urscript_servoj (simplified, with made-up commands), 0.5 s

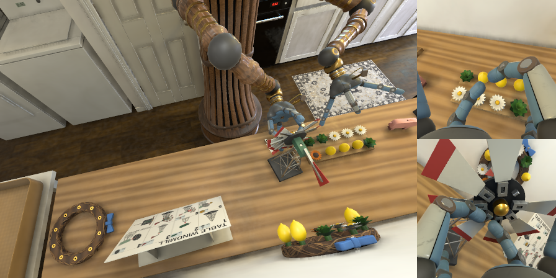R joints -6 98 -140 108 14 -107 -126, 732 68 1003, 100 -7 -4, -7 -100 0, 12, tips 0 -15 162, 140 0 161, 0 17 164, -138 0 164. L joints 84 68 -111 135 -5 -70 -145, 686 394 1009, 90 21 -38, 43 -62 65, 13, tips 0 16 163, 146 0 158, 0 -16 163, -146 0 158. Torso joints 333. Base. Camera 1043 -287 1754, -47 2 -88, 20 97 -9
right: servoj([-0.1069, 1.7054, -2.4506, 1.8909, 0.2526, -1.8607, -2.1929])
right: rq_move(239)
right: set_thumb([0.000, -0.015, 0.162])
right: set_index([0.140, 0.000, 0.161])
right: set_middle([0.000, 0.017, 0.164])
right: set_ring([-0.138, 0.000, 0.164])
left: servoj([1.4735, 1.1909, -1.9387, 2.3554, -0.0944, -1.2232, -2.5363])
left: rq_move(238)
left: set_thumb([0.000, 0.016, 0.163])
left: set_index([0.146, 0.000, 0.158])
left: set_middle([0.000, -0.016, 0.163])
left: set_ring([-0.146, 0.000, 0.158])
set_torso([0.333])
set_base([0.000, 0.000, 0.0000])

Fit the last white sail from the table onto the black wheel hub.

right: servoj([-0.0879, 1.6922, -2.4304, 1.9009, 0.2275, -1.8713, -2.2166])
right: rq_move(235)
right: set_thumb([0.000, -0.018, 0.164])
right: set_index([0.141, 0.000, 0.160])
left: servoj([1.4725, 1.1922, -1.9364, 2.3566, -0.0918, -1.2249, -2.5369])
left: rq_move(237)
left: set_index([0.145, 0.000, 0.158])
set_torso([0.331])
set_base([0.000, 0.000, 0.0005])
